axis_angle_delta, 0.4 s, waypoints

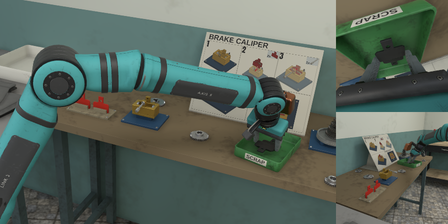R 385 -836 39, 41 -20 -89, 53 84 6, 61. Camera -722 -552 699, 89 2 -46, 5 -100 5

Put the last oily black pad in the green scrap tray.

position: -0.1 0.0 -1.6; rotation: -0.66 0.64 -0.39 0.1; gripper: 7.4
